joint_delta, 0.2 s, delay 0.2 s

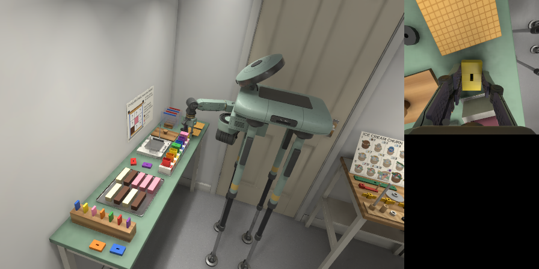R joints 101 92 -82 135 -83 94 -36, 506 -186 38, 0 0 -100, -94 33 0, 33. Torso joints 616. Base. Camera 173 1206 947, 14 -84 -53, -96 -25 14

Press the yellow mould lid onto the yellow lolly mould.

R486552594483600532411469 T501 B500500500
